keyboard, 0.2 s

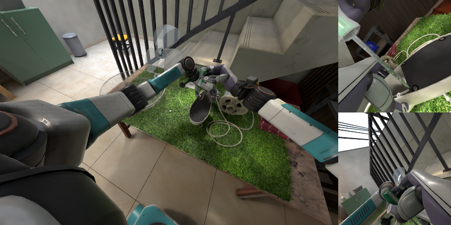R 146 267 434, -94 19 28, 22 -27 94, 18, tips 15 30 122, 22 63 123, 5 62 123, -12 60 119, -27 59 108. L 211 451 486, 24 97 8, -89 18 42, 71, tips 15 -6 122, 21 -96 121, 4 -88 123, -12 -87 120, -28 -88 105. Camera 544, 0 77 64, 100 0 0

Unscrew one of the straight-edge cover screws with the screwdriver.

R> d1 s1 i1 e7 j1 x15 L> x15
